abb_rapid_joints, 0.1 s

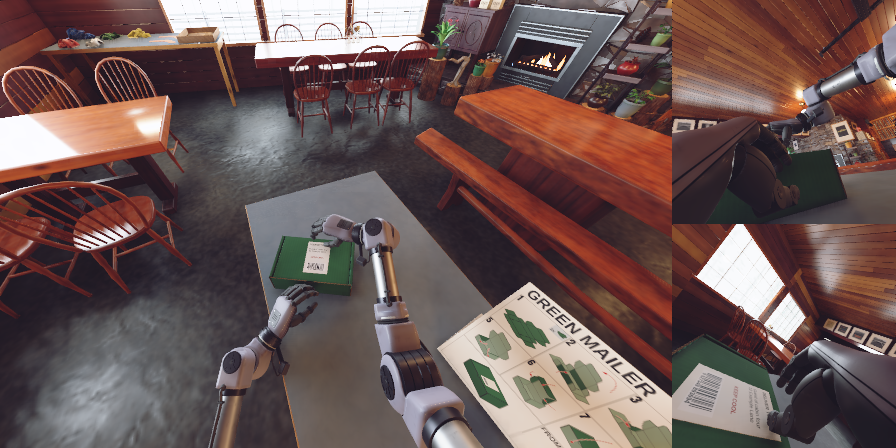R joints 43 -14 65 49 -70 -61, 672 55 910, 22 50 -84, 33 77 55, 31, tips 15 24 124, 23 70 125, 5 70 125, -13 71 122, -33 71 109. L joints -9 2 107 101 -35 -71, 494 71 853, 59 -71 -38, -53 1 -85, 26, tips 15 -26 124, 22 -67 125, 5 -67 125, -13 -67 121, -33 -68 109. Torso joints 401. Base. Head 1 50. Camera 237 1 1510, 64 1 -77, 1 -100 0
T_ROB_R: MoveAbsJ [42.6,-14.3,65.3,49.0,-70.5,-60.9], vmax, fine, tool0;
T_ROB_R: g_MoveTo 31.1;
T_ROB_R: Set_thumb [15.5,24.2,124.1];
T_ROB_R: Set_index [22.6,70.4,125.2];
T_ROB_R: Set_middle [5.0,70.3,125.5];
T_ROB_R: Set_ring [-12.9,70.9,121.6];
T_ROB_R: Set_little [-33.1,71.1,109.3];
T_ROB_L: MoveAbsJ [-9.3,1.7,107.5,101.1,-35.1,-70.6], vmax, fine, tool0;
T_ROB_L: g_MoveTo 26.0;
T_ROB_L: Set_thumb [14.9,-26.3,124.3];
T_ROB_L: Set_index [22.3,-67.5,125.0];
T_ROB_L: Set_middle [5.0,-67.2,124.7];
T_ROB_L: Set_ring [-12.6,-67.2,121.3];
T_ROB_L: Set_little [-32.5,-68.4,109.3];
Set_torso [401.4];
Set_base [0.0,0.0,0.0];
Set_head [0.6,50.0];

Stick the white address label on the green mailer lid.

T_ROB_R: MoveAbsJ [41.8,-14.3,65.9,49.4,-71.3,-61.7], vmax, fine, tool0;
T_ROB_R: g_MoveTo 32.1;
T_ROB_R: Set_thumb [15.2,23.0,124.1];
T_ROB_R: Set_index [22.5,70.1,125.3];
T_ROB_R: Set_middle [5.0,70.4,125.0];
T_ROB_R: Set_ring [-12.9,71.7,121.6];
T_ROB_R: Set_little [-33.1,71.0,109.3];
T_ROB_L: MoveAbsJ [-9.4,1.7,107.5,101.2,-35.1,-70.6], vmax, fine, tool0;
T_ROB_L: g_MoveTo 25.9;
T_ROB_L: Set_thumb [14.7,-26.5,124.5];
T_ROB_L: Set_index [22.3,-67.3,124.4];
T_ROB_L: Set_ring [-12.9,-67.3,121.4];
T_ROB_L: Set_little [-32.9,-68.4,109.4];
Set_base [0.1,0.0,0.0];
